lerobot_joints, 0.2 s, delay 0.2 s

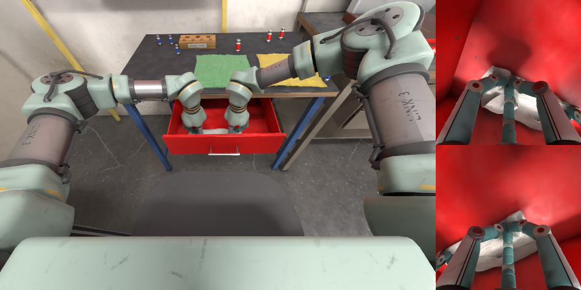R joints 106 14 -129 95 -101 63 29, 526 -82 679, 12 0 -99, -86 -50 -10, 0, tips 0 -8 144, 10 4 143, -5 2 144. L joints 87 25 -99 97 -129 92 17, 526 79 678, 13 1 -99, 86 -50 11, 1, tips 0 8 145, 11 -5 145, -5 -2 144. Torso joints 163. Base. Head 0 55. Camera 98 -17 1189, 57 1 -82, 0 -100 -1
{"right_j1.pos": 106.0, "right_j2.pos": 13.7, "right_j3.pos": -128.8, "right_j4.pos": 95.4, "right_j5.pos": -100.7, "right_j6.pos": 62.9, "right_j7.pos": 29.4, "right_grip.pos": 0, "right_thumb_x.pos": 0.0, "right_thumb_y.pos": -7.5, "right_thumb_z.pos": 144.4, "right_index_x.pos": 9.8, "right_index_y.pos": 3.9, "right_index_z.pos": 143.1, "right_middle_x.pos": -5.4, "right_middle_y.pos": 2.2, "right_middle_z.pos": 144.1, "left_j1.pos": 86.8, "left_j2.pos": 24.8, "left_j3.pos": -99.4, "left_j4.pos": 97.3, "left_j5.pos": -129.0, "left_j6.pos": 92.2, "left_j7.pos": 16.9, "left_grip.pos": 1, "left_thumb_x.pos": 0.0, "left_thumb_y.pos": 7.7, "left_thumb_z.pos": 144.7, "left_index_x.pos": 11.0, "left_index_y.pos": -5.4, "left_index_z.pos": 144.8, "left_middle_x.pos": -5.3, "left_middle_y.pos": -1.7, "left_middle_z.pos": 143.6, "t1.pos": 162.7, "forward.pos": 0.0, "left.pos": 0.0, "turn_left.pos": 0.0, "pan.pos": -0.1, "tilt.pos": 55.1}

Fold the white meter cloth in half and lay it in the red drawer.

{"right_j1.pos": 105.6, "right_j2.pos": 13.6, "right_j3.pos": -128.9, "right_j4.pos": 95.1, "right_j5.pos": -100.9, "right_j6.pos": 62.8, "right_j7.pos": 29.4, "right_grip.pos": 0, "right_thumb_x.pos": 0.0, "right_thumb_y.pos": 3.4, "right_thumb_z.pos": 138.2, "right_index_x.pos": -2.6, "right_index_y.pos": -1.6, "right_index_z.pos": 136.5, "right_middle_x.pos": 9.6, "right_middle_y.pos": -5.7, "right_middle_z.pos": 134.1, "left_j1.pos": 86.6, "left_j2.pos": 24.8, "left_j3.pos": -99.5, "left_j4.pos": 97.2, "left_j5.pos": -129.1, "left_j6.pos": 92.1, "left_j7.pos": 16.9, "left_grip.pos": 0, "left_thumb_x.pos": 0.0, "left_thumb_y.pos": -2.9, "left_thumb_z.pos": 138.3, "left_index_x.pos": -4.7, "left_index_y.pos": 2.9, "left_index_z.pos": 135.4, "left_middle_x.pos": 7.9, "left_middle_y.pos": 4.9, "left_middle_z.pos": 135.1, "t1.pos": 162.6, "forward.pos": 0.0, "left.pos": 0.0, "turn_left.pos": 0.0, "pan.pos": -0.1, "tilt.pos": 55.0}
